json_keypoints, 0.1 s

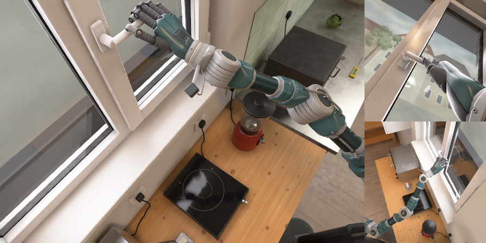R 749 -510 862, 81 -49 -33, 24 -23 94, 0, tips 64 96 80, 23 82 105, 5 84 111, -13 79 106, -32 69 91. Camera 675 -19 1248, -1 -51 -86, -99 12 -5
{"arm": {"points": [651.8, -451.2, 901.5, 746.3, -507.9, 853.1, 751.0, -512.6, 871.9], "thumb": [63.8, 96.4, 79.7], "index": [23.0, 82.1, 105.2], "middle": [4.5, 83.9, 110.7], "ring": [-13.1, 79.1, 105.8], "little": [-31.6, 68.7, 90.8]}}

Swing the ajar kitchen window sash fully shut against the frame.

{"arm": {"points": [662.8, -459.3, 895.5, 755.8, -519.7, 848.5, 760.3, -524.1, 867.4], "thumb": [65.5, 92.4, 83.9], "index": [22.8, 80.2, 105.0], "middle": [4.5, 83.8, 110.7], "ring": [-13.2, 78.5, 105.9]}}
